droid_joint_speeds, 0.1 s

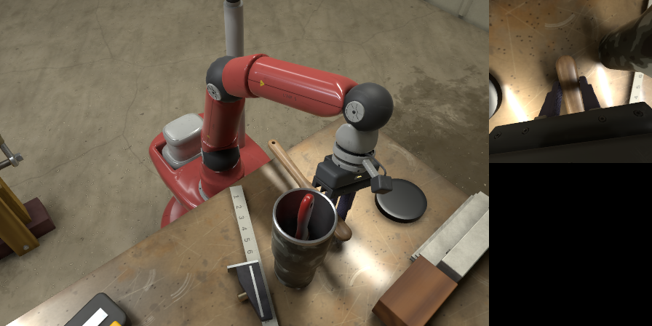R joints 25 11 36 65 -27 97 -170, 525 -49 907, 19 -32 -93, -12 -94 31, 30. Torso joints 184. Camera 739 -407 1560, -50 37 -78, 61 79 -2

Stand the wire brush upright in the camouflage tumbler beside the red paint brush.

[-0.02, -0.06, -0.01, -0.09, -0.07, -0.01, 0.03, 1.00, 0.001]
